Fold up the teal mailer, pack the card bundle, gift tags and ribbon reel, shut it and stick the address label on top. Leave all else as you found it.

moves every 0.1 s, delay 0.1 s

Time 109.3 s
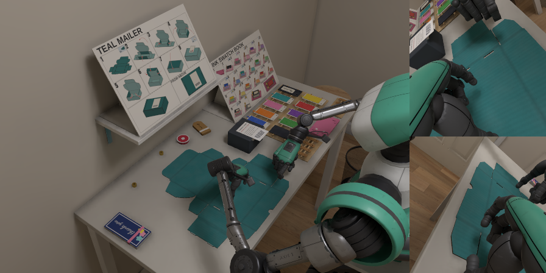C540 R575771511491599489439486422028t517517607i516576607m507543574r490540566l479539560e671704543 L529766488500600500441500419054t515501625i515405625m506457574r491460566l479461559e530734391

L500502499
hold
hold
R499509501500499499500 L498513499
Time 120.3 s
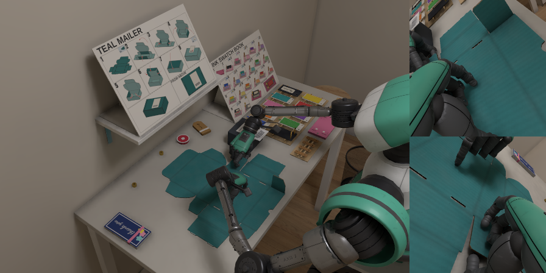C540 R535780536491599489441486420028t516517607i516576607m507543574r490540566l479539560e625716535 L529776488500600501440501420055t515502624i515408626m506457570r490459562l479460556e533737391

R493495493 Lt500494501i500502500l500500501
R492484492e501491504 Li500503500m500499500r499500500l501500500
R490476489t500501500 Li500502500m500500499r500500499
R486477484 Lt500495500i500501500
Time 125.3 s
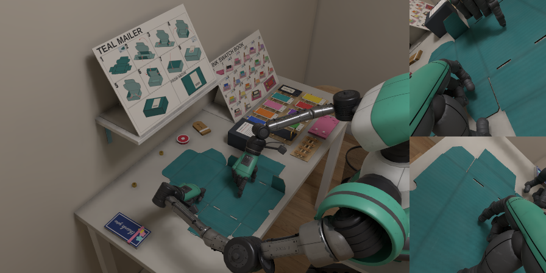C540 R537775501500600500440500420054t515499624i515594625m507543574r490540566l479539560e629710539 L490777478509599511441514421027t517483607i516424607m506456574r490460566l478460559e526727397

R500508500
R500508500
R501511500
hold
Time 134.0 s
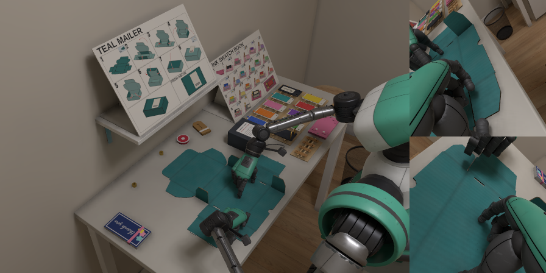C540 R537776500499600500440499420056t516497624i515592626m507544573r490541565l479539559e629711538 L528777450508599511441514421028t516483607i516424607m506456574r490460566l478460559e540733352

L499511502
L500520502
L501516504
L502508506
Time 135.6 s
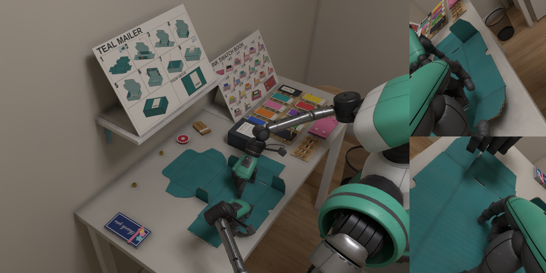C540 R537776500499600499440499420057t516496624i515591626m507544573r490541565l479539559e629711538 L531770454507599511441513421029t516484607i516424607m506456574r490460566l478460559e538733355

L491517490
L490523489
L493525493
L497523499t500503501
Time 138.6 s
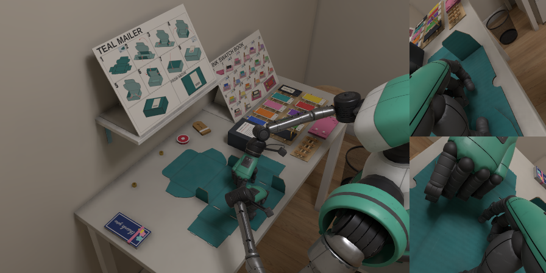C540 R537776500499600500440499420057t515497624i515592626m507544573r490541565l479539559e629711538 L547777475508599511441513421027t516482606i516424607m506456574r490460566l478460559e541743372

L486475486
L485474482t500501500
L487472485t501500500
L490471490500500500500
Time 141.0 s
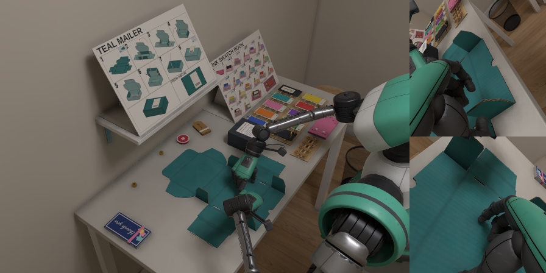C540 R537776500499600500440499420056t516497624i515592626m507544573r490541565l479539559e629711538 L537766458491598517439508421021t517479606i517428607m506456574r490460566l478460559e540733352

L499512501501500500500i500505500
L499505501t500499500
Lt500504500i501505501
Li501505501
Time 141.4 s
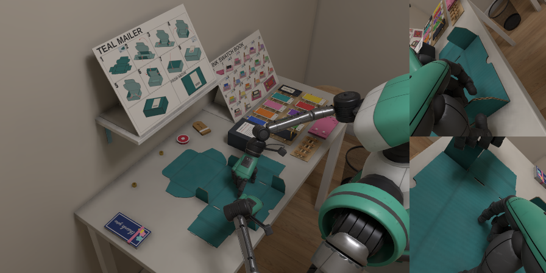C540 R537776500499600500440499420056t516497624i515592626m507544573r490541565l479539559e628711538 L537770458491598518439509421017t516477607i517434608m506456572r490460566l478460559e541733352

Lt500504500
Li500506500
Li500506500
Li500506500
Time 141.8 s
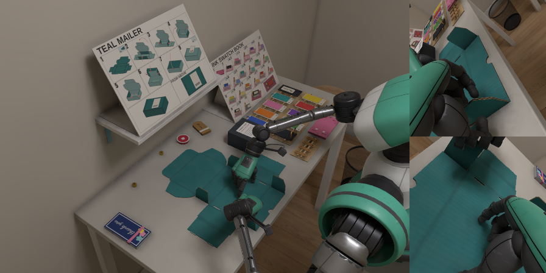C540 R537776500499600500440499420056t516497624i515592626m507544573r490541565l479539559e628711538 L537770458491598518439509421018t516481607i518439608m506456572r490460566l478460559e541733352

Li501506500
Li501506499
Li501504499
Lt500496499i500503498
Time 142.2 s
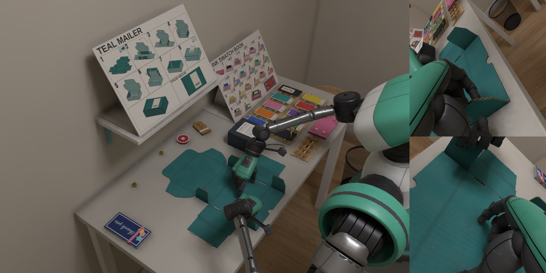C540 R537776500499600500440499420056t516497624i515592626m507544573r490541565l479539559e628711538 L537770458491598518439509421014t516481607i519446608m506456572r490460566l478460559e541733352

Lt501491498i501506496m500500499r500500498l501500498
Lt501487497i502509494m500500497r500500497
Lt501488497i502510494l501500497
L498501501t501490497i502508496m500500497r500500497
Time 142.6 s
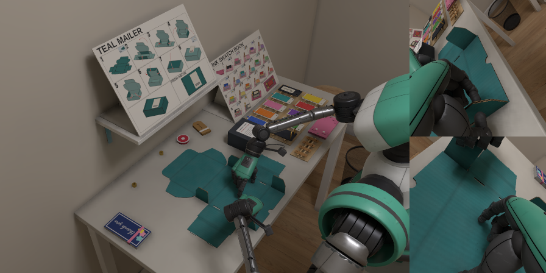C540 R537776500499600500440499420056t516497624i515592626m507544573r490541565l479539559e629711538 L537770458491598518439509421001t517471605i520453604m507456570r490460564l479460558e541733352

Lt501491497i501509496m500500497r500500497l500500498
Lt501492497i502510495m500500497l500500498
Lm500500497r500500497l500500498
L492499506501500502500t501493495i502511493m500500497l500499498
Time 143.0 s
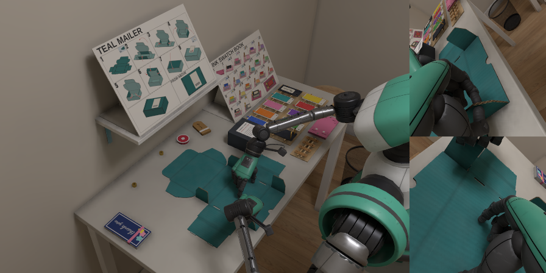C540 R537776500499600500440499420056t516497624i515592626m507544573r490541565l479539559e628711538 L538769458491598518439509421000t517466606i520452606m507456567r491460561l479460555e541733351

L486495512504500506500m500500497r500500497l500499498
L480494516506500509500
L478496517507500509500m500499498r499499498l500499498
L476499518506500508500
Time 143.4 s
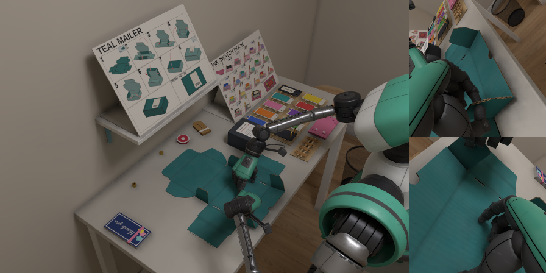C540 R537776500499600500440499420056t515497624i515592626m507544573r490541565l479539559e628711538 L533767462483596524438508422000t520466606i520452606m507456564r491460558l479459553e540734354

L475502518505500506500
L476507518503500504500t498494495i503512491r500498499l500499499
L477510518
L479514517
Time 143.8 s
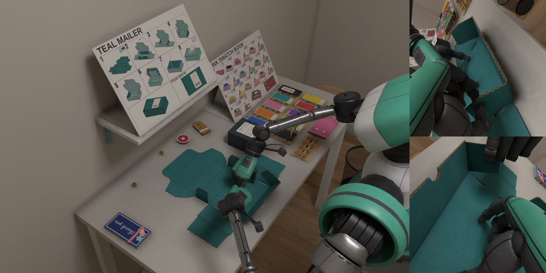C540 R537776500499600500440499420056t515497624i515592626m507544573r490541565l479539559e629711538 L525768469476593529437508423000t520466606i520452607m507455563r490459557l478458551e539736360

L480516515
L486514511
L492509506t497495496r500499499
L496506503
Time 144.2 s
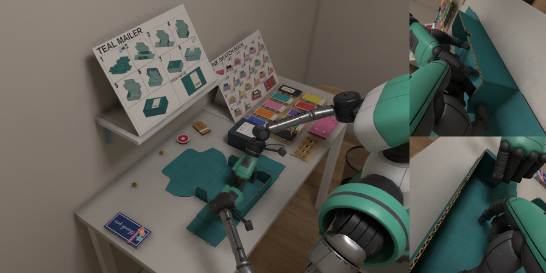C540 R537776500499600500440499420056t516497624i514592625m507544573r490541565l479539559e628711538 L519773473476593529437508423000t520466606i520452607m507455563r490458556l478458551e538738364

L497505502
L497505502
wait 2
Lt498497498i502508495
L497504502t499499500i500502499
Lt500501500i500499500
L497500502t500502500
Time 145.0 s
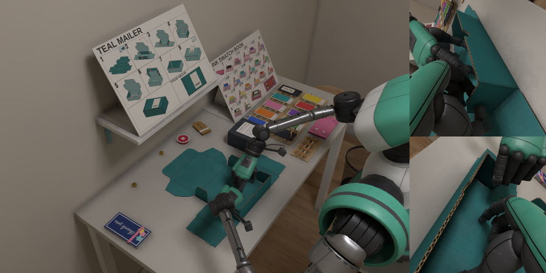C540 R537776500499600500440499420056t516497624i514592625m507544573r490541565l479539559e628711538 L519773473476592530437508423000t520466606i520451607m507455563r490457555l478458551e538738364

L498484501t500503500i499498501
L497467499t500503500i499497501
L490462504498499497500t499507501i498489501m500501503r500502502l500501502
L481468511496500494500t498511500i498483500m500501504r500501503l500501503
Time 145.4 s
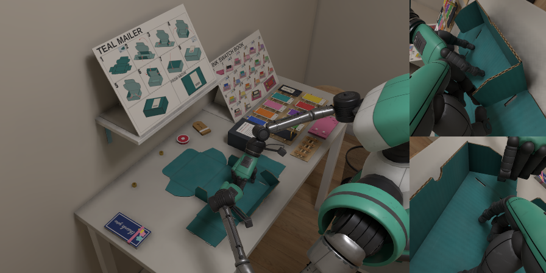C540 R537776500499600500440499420056t516497624i514593625m507544573r490541565l479539559e628711538 L518765473476592529437508423002t520469606i519449608m507455562r490457556l478458551e535735365

L470481520495500492500t498509501i498484500m500501508r500502507l501502506
L463495525494500492500t498504500m500501507l500501503
L461506528494500493500t499499500m500500506r500501503l501502504
L463512527496500495500t500496500m499500504r500500502l501501503
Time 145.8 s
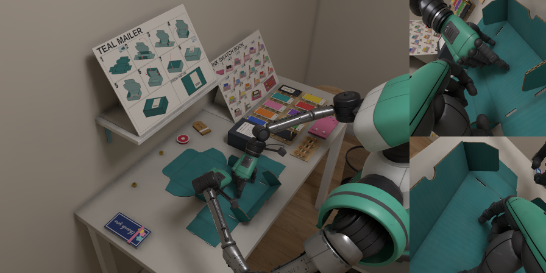C540 R537776500499600500440499420056t516497624i514593625m507544573r490541565l479539559e628711538 L507758481486596522438509422019t517478607i517431608m507457571r490459562l478460556e528732383

L468515524497500496500r500500502l501501503
L473514520498500497500t500498500
L479511515m500500501r500500502l500500501
L485508510499499500500r500500502
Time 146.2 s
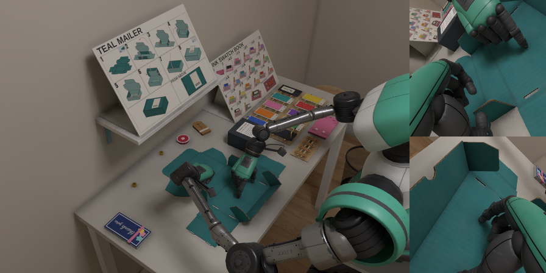C540 R537776500499600500440499420056t516497624i514593625m507544573r490541565l479539559e628711538 L495763490492598518438509422016t517475607i517431608m506457574r490460564l479461559e526728397

L492505505
L496503502500500500500
hold
hold
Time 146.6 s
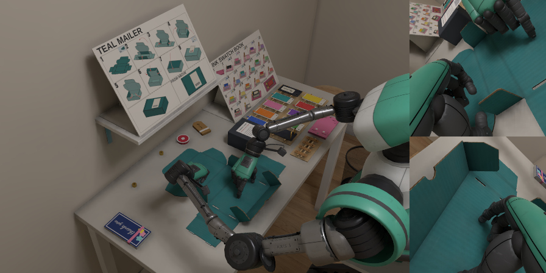C540 R537776500499600500440499420056t516497624i514593625m507544573r490541565l479539559e628711538 L492765491492598518439509421016t517475607i517431608m506457574r490460566l479461559e526727399

L498509502t500497500i500503500
L498517503499501500500t500495500i500505500
L498522503
L497520502500501500500i501505500
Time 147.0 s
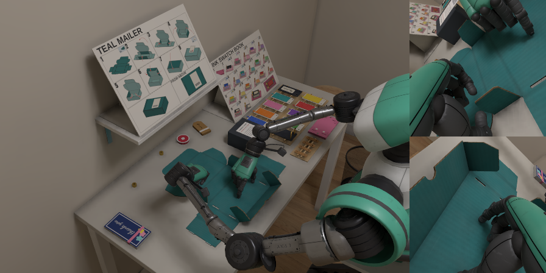C540 R537776500499600500440499420056t516497624i514593625m507544573r490541565l479539559e628711538 L492769492492598517438508422011t517472607i517434608m506457574r490460566l479461559e527727401

L498513501i501505500
Lt500499500i501505500
L499503501t500498500i500505500
Lt500497500i500505500
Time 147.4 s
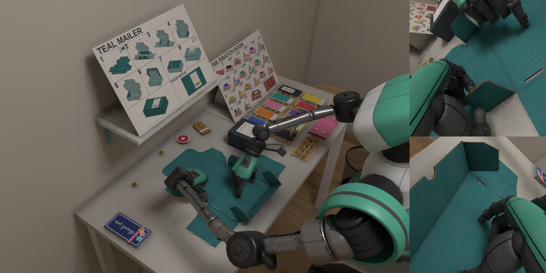C540 R537776500499600500440499420056t516497624i514593625m507544573r490541565l479539559e628711538 L492772492492598518438509422006t517469607i518439608m506457573r490460566l479461559e527728402

Lt500496500i500505500
Li501506500
Lt500497499i501506499
Lt501497499
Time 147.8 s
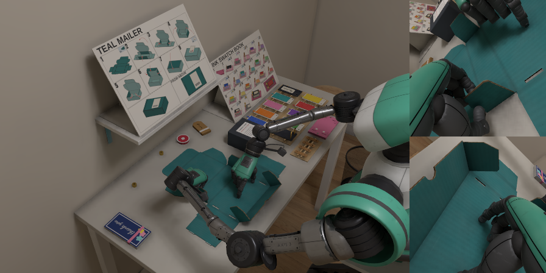C540 R537776500499600500440499420056t516497624i514593625m507544573r490541565l479539559e628711538 L492773492492598518438509422000t517465607i519445609m506457573r490460566l479461559e527728402

Lt500497500i500501499
Lt500497500
Lt500497500
Lt500501500
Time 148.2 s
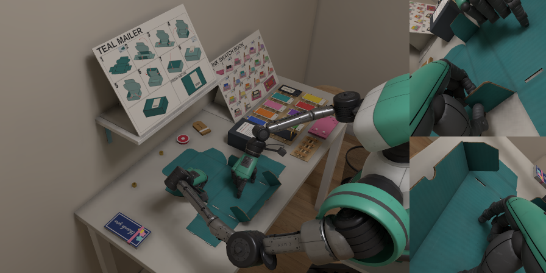C540 R537776500499600500440499420056t516497624i514593625m507544573r490541565l479539559e628711538 L492773492492598518438509422000t517462607i519446608m506457573r490460566l479461559e528728402

Lt501497498i501505498m500499500r500500499l500500499
Lt501493495i502509494m500500497r500500497l500500497
L500502500t501489493i502511493l501500497
L505497497502500503500m500500497r500500497
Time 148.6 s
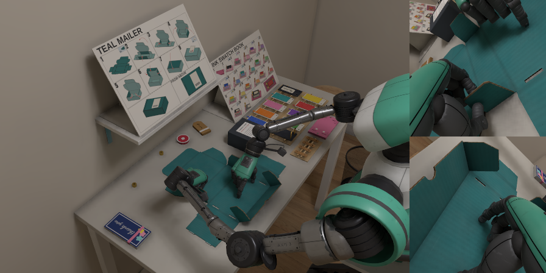C540 R537776500499600500440499420056t516497624i514593625m507544573r490541565l479539559e628711538 L492772492491598518438509422000t518461605i520448607m506457571r490460563l479461557e528728402

L512492493504500506500i501510494m500500497r500500497l501499498
L517490489506500508500m500500497l500500498
L519492487506500507500m500500497r500500497l500500498
L520495486506501507500i502511493m500500497r500500497l500500498
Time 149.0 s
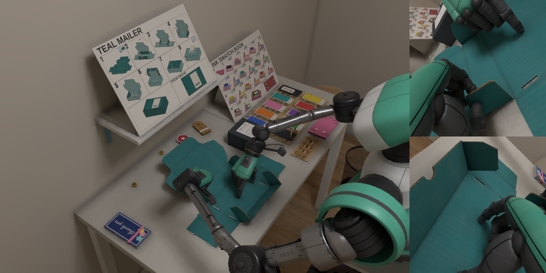C540 R536776500499600500440499420056t516497624i515593626m507544573r490541565l479539559e628711538 L497768489482595525437508423000t516461605i519447608m506457568r491460561l479461555e529733390

L520500486506501507500
L521505486505501507500t504490495m500500497r499499497l500499498
L521509486505500507500
L519514487505500507500
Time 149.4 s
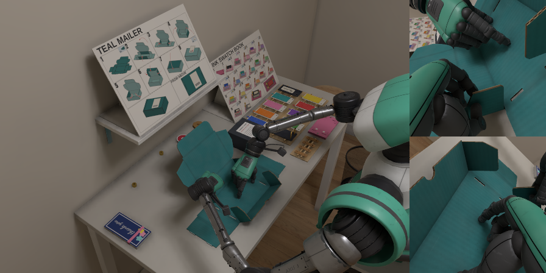C540 R537776500499600500440499420056t516497624i515593625m507544573r490541565l479539559e628711538 L505768483471590533436508423000t516461605i519447608m506456564r490459557l479460552e534737376

L517517489505501506500i502511492m500499498r500499499l500499499
L511517493503501504500
L504515498
L500514501m500499500r500499499l500499499
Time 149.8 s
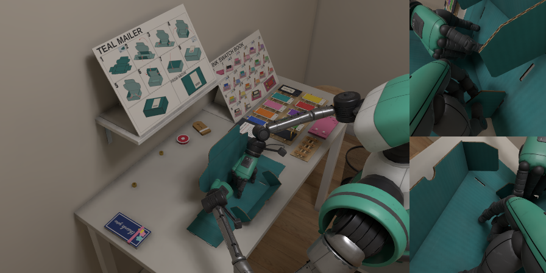C540 R537776500499600500440499420056t515497624i514593625m507544573r490541565l479539559e628711538 L509772480465586538436508424000t517462605i520447608m506456563r490458557l478459551e538739369

R502514502 L499514502
R501498502500501498500 L499514502
R500481502500502498500
R497478502
